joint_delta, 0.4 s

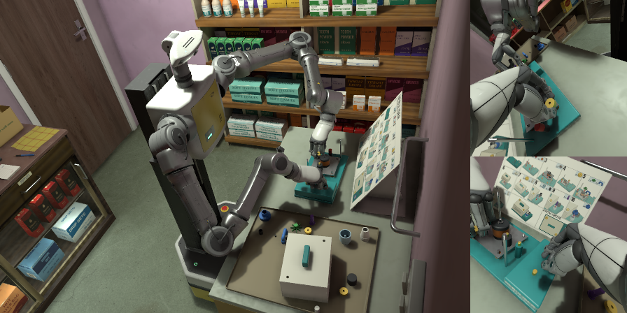R joints 30 33 -50 130 17 -81 67, 537 -36 62, 3 30 -95, 98 20 10, 5, tips 17 40 134, 26 61 136, 7 61 135, -11 44 71. L joints 65 66 -75 120 107 -49 -47, 504 161 50, -1 0 -100, 21 98 -1, 21, tips 16 -33 134, 25 -69 136, 7 -70 136, -11 -44 71. Torso joints 665. Base. Camera 832 -1060 1168, -39 65 -65, 91 37 -18

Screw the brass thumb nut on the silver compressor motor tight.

R493499497488503509498509t500500500i500499499m501518508r500500500 L537396522371627236122483t501490497i499504498m499508497r500500497 T499 B500500500
